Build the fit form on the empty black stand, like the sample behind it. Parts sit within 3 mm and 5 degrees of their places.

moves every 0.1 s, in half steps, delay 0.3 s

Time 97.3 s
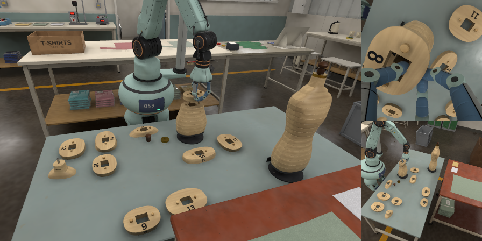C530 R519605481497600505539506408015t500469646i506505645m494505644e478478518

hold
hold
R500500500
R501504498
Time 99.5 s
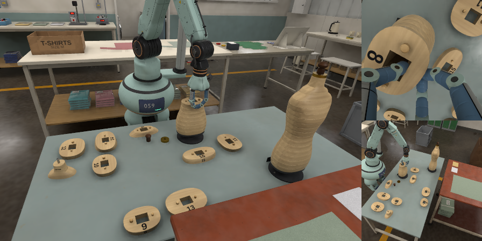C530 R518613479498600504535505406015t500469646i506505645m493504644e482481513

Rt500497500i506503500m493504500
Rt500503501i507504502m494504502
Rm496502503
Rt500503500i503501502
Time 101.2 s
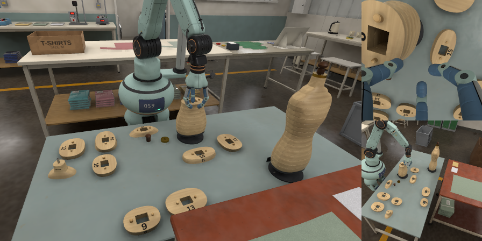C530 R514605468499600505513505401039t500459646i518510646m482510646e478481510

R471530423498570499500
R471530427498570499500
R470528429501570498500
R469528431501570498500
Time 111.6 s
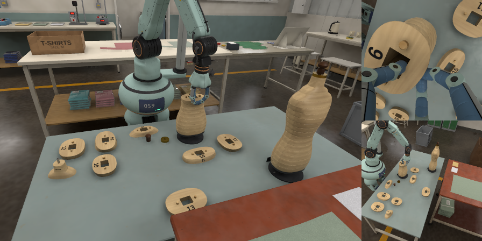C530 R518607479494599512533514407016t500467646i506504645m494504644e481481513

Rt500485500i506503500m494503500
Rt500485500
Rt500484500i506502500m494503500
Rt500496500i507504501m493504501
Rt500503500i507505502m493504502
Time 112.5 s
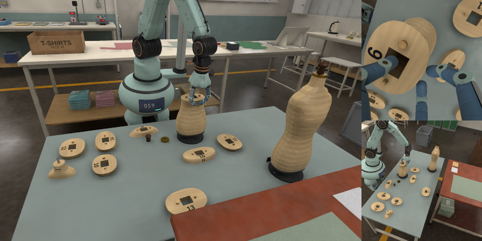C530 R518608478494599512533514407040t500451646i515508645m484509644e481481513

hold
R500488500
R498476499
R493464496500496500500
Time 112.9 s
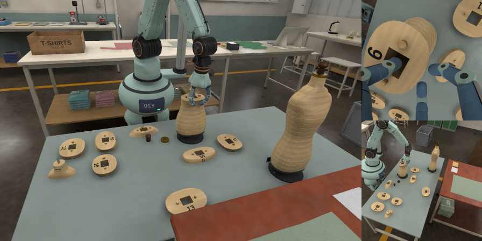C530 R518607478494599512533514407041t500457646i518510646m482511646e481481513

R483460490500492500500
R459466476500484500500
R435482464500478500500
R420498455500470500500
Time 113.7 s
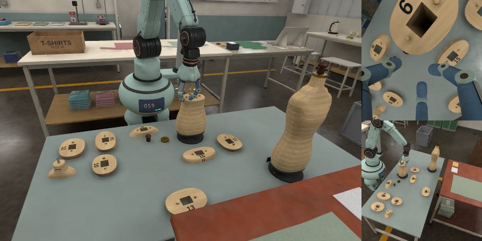C530 R502599470493599511552513416041t500457646i518510646m482511646e473477516

R413544451499448502500
R414548452499444502500
R417550451497444501500
R419554452497446501500
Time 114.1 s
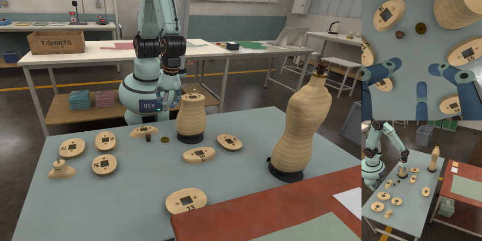C530 R482606459490599509578514440041t500457646i518510646m482511646e469479510

R418558454499446502500
R421560456499448502500
R421564456497448501500
R425566458497452501500
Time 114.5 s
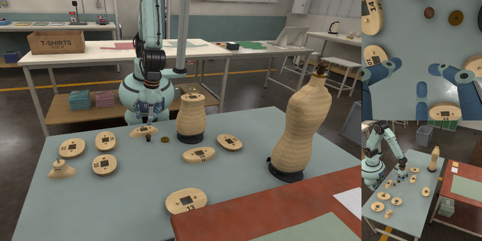C530 R466616450488599505595513472041t500457646i518510646m482511646e465484499

R427568459499458502500
R432568462499462502500
R440562465499468502500
R453552473497478501500
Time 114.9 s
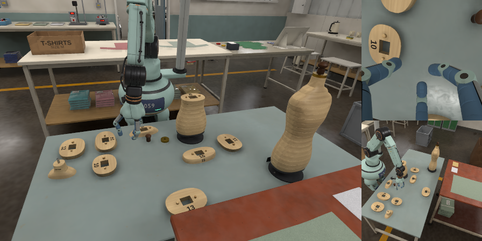C530 R449629441487599500599513508041t500457646i518510646m482511646e459493487

R466544483497486501500
R479532488499492502500
R490522494500496500500
R497510498500498500500
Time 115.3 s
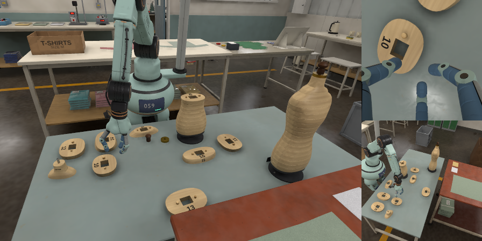C530 R436642434487599497594513531041t500457646i518510646m482511646e452504477

hold
hold
hold
R500518500
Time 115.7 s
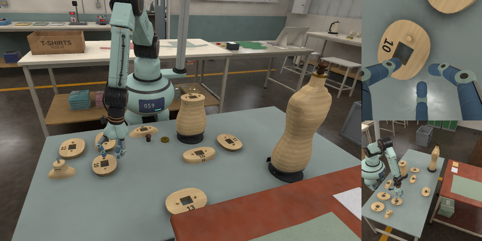C530 R433647432487599497593513535041t500457646i518510646m482511646e450508474

R498536499500498500500
R498544499
R498540499
R500532500
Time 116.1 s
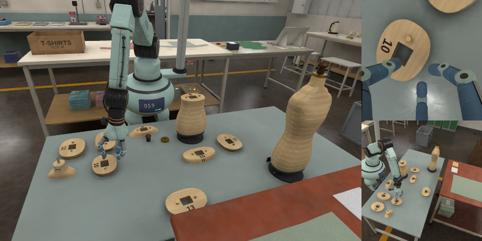C530 R433649432487599496593513535041t500457646i518510646m482511646e450509473

R502522501
R500510500
R500504500
hold
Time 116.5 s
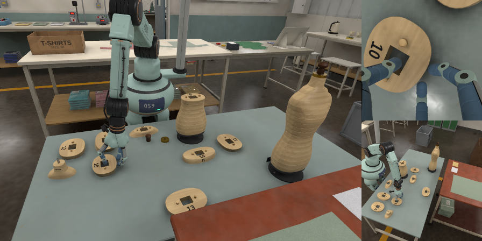C530 R433657432487599496592513536041t500457646i518510646m482511646e449515469

hold
Rt500504500i496498500m503498500
hold
Rt500504500i496498500
Rt500504500i496498500m503498500
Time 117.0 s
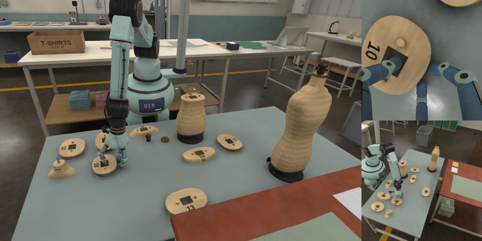C530 R433658432487599496592513536041t500457646i518510647m482511646e449517468

Rt500504500i496498500m503498500
Rt500499500i496497500m503498500
Ri495497500m503498501
Ri500500499m503498500
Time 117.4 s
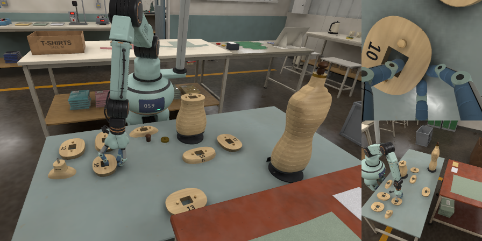C530 R433658432487599496592513536031t500462646i513508647m485508646e449516468

Rm504498500
Rm505497500
Ri501500500
Rt500503500i497498499m504498498
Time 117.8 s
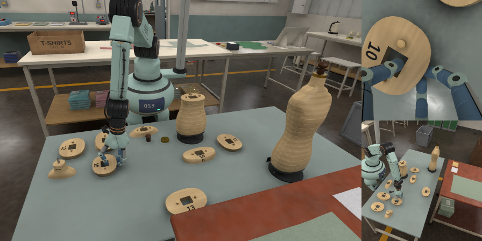C530 R433658432487599496592513536027t500460646i510506647m488507647e449516468

Rt500512497i487492492m513492490
Rt500521494i478487485m521487483
Rt500522492i479487484m521486482
Rt500522493i479488485m520486484
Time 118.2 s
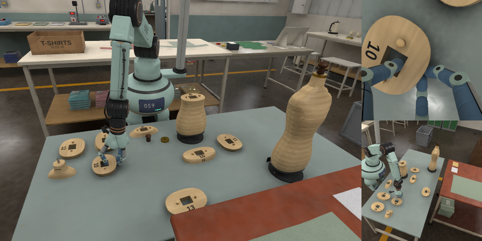C530 R433658432487599496592513536024t500461646i510506646m493505646e449516468

hold
hold
R502488501500502500500
R505474503500504500500
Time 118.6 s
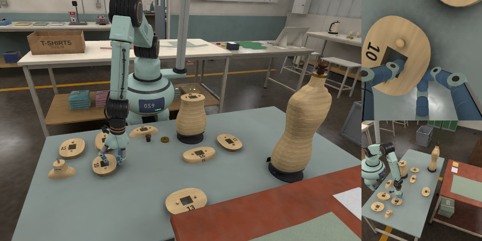C530 R433658432487599496592513536018t500463646i506504644m495504644e449516468

R518456513500514500500
R534440525500526500500
R548426533499540502500
R558420539499552502500
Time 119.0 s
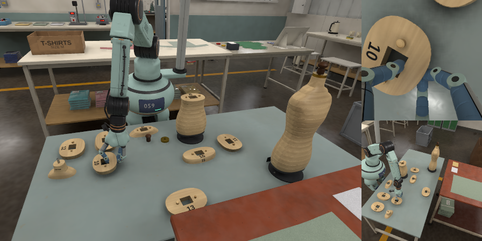C530 R434654432487599497593513533018t500463646i506504644m495504645e450514470

R561420543500560500500m521486483
R561422543500564500500
R561424543502568501500
R561426543503572499500
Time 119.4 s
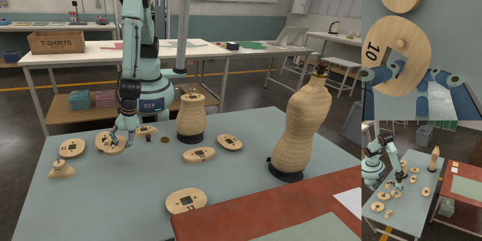C530 R445638440486599500599514501017t500464646i505504644m495504644e456501479

R561424543503572499500
R563422544503572499500
R563424544503570499500
R563424544503566499500
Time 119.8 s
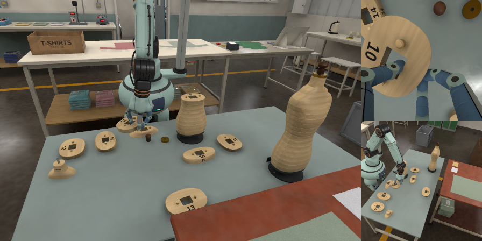C530 R458622450487599507586515452017t500464646i505504644m495504644e462489492

R559428542503554499500
R555432537503546499500
R545446531503534499500
R532458524503522499500
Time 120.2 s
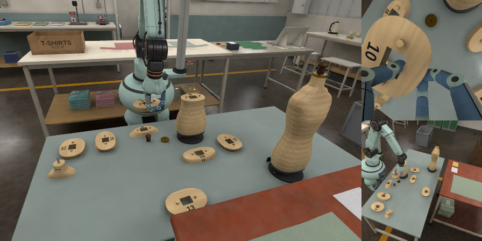C530 R472605459491599512553515416017t500464646i505504644m495504644e465480507

R523472516503512499500
R516482509503508499500
hold
hold
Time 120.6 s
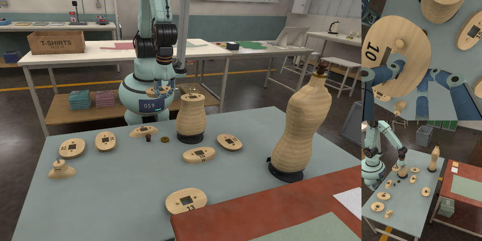C530 R480594465494599514533516407017t500464646i505504644m495504644e465475518

hold
hold
hold
B500503500
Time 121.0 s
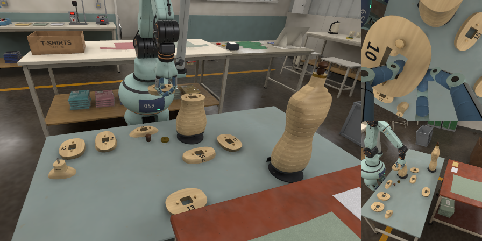C530 R482593466495599515530516406017t500464646i505504644m495504644e464474519

B500509500
B500516500
B500523500
B499528500
B499531500
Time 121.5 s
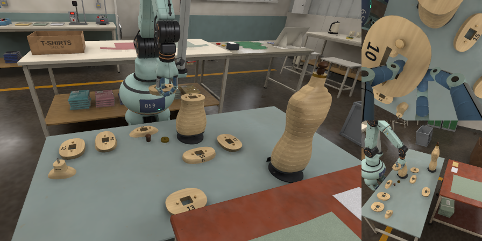C530 R483593466495599516531516406017t500464646i505504644m495504644e466474520

B499533500
B500534500
B500534501
B500532501
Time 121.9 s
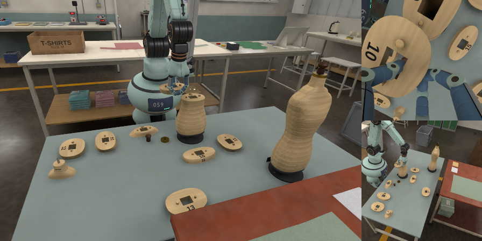C530 R494593470495599515531516406017t500464646i505504644m495504644e477474523

B499528500
B499523500
B500518500
B500512500
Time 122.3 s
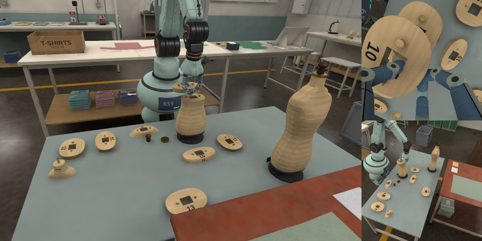C530 R508593475495599515531516406017t500464646i505504644m495504644e491474528

hold
hold
hold
hold
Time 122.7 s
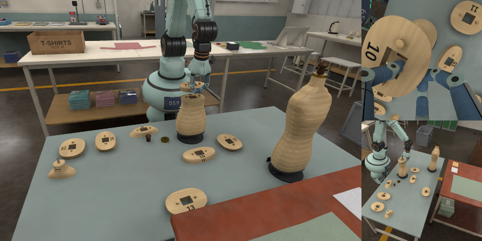C530 R517593478495599515531516406017t500464646i505504644m495504644e498474531

hold
hold
hold
R502506501
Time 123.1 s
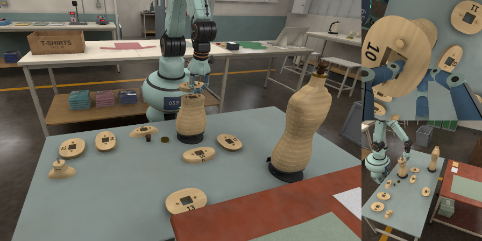C530 R516593478495599515531516406017t500464646i505504644m495504644e498474531

R505510503
R507512504
R503512502
R502510501
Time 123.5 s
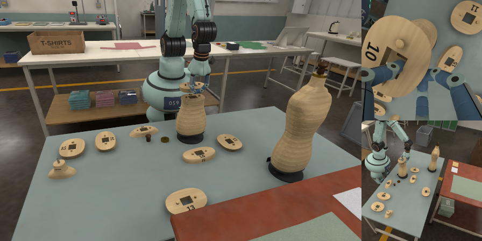C530 R516593478495599515531516406017t500464646i505504644m495504644e499475531

R502508501
hold
hold
hold
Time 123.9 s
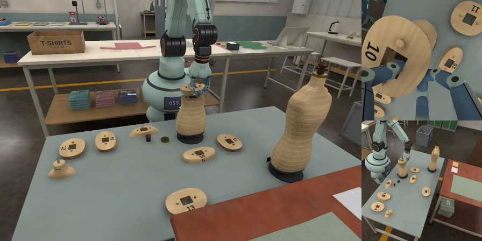C530 R517596478495599515531516406017t500464646i505504644m495504644e499475529

R500502500
R500506500502498501500
R503508499
R503508499502498501500
R502508501
R500508500502500501500
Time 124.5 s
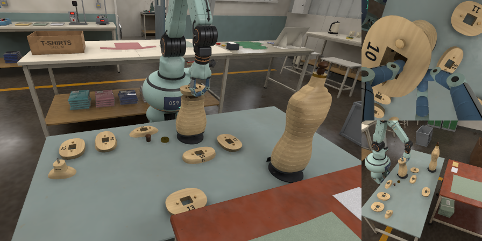C530 R517597479495599516531516406017t500464646i505504644m495504644e500476528

R500510500
R501510498
R500508500
R500508500
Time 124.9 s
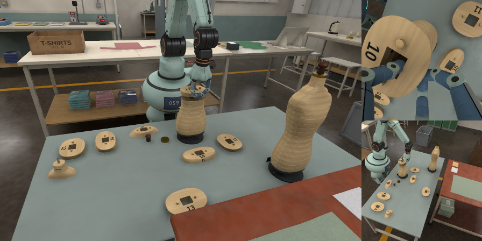C530 R517599479494598517532518407017t500464646i505504644m495504644e501476526

R500508500
R500508500
R500508500
R501510498
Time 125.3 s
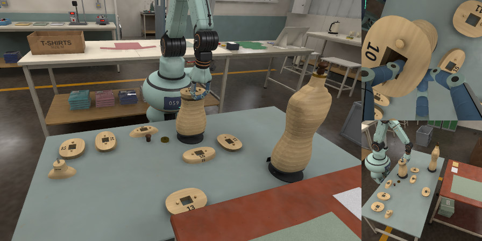C530 R517601478494598517532518407017t500464646i505504644m495504644e501477525

R501508498
hold
hold
Rt500499499i499499499m504496496
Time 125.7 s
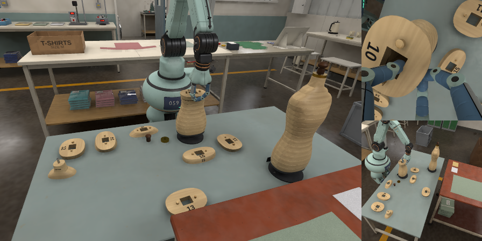C530 R518603478494598517532518407017t500464646i505504644m495504644e502478523

Rt500485500i508504502m493503501
Rt500484500i508504502
Rt500484499i508505502m492504501
Rt500499500i507504502m492505502
Rt500506501i505503501m493504502
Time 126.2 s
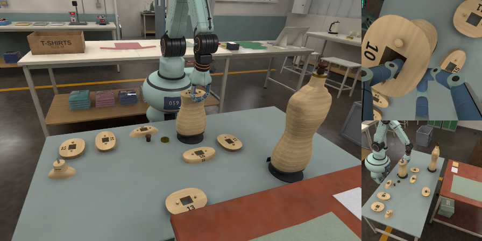C530 R518604478494598517532518407022t500459646i508505644m494504644e502478523

Rt500509501
hold
hold
hold
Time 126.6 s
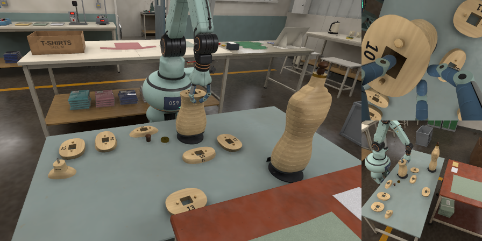C530 R518604478494598517532518407042t500448646i516509646m485509646e502478523

R500488500
R502476501500502500500
R508470498500506500500
R521468492500510500500
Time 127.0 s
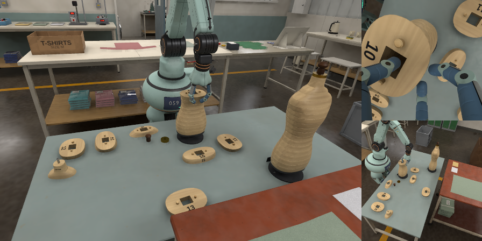C530 R518603478494598517532518407042t500455646i518511647m482511647e502478523

R548472482500520500500
R574484474500534500500
R588506468498548499500
R595528465497558501500
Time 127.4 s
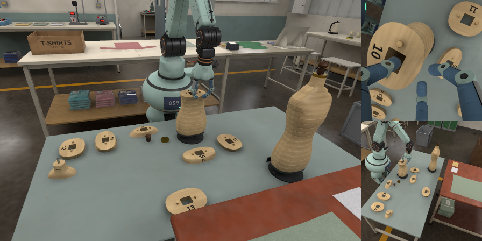C530 R521597477495598517526518405042t500455646i518511647m482511647e501477526

R588552468497566501500
R575570475497570498500
R557586482496572500500
R540596487496572500500
